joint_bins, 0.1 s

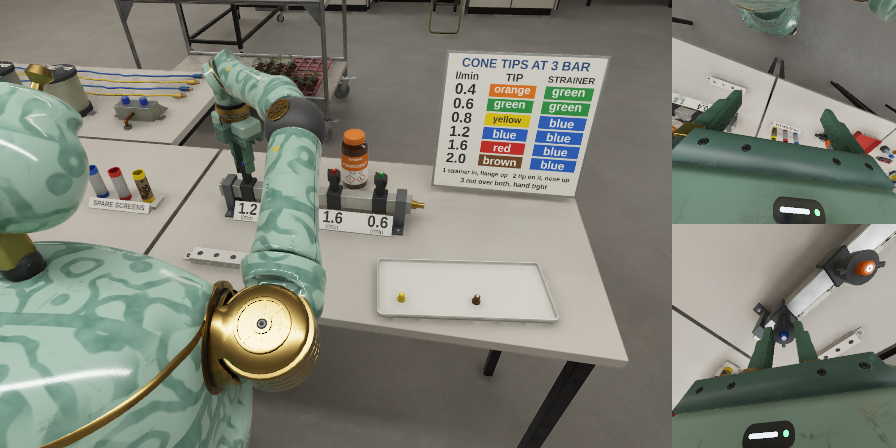R joints 119 5 -117 51 -90 101 48, 618 -73 127, 0 1 -100, -64 -77 -1, 28. L joints 156 41 -89 110 -87 137 -153, 291 166 372, 1 0 -100, 0 100 0, 110. Torso joints 281. Base. Camera -195 -344 674, 75 6 -66, 5 -100 -4

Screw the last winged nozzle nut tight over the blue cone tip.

127 127 128 124 129 131 171 54 128 128 128 128 128 128 128 255 128 128 128 128
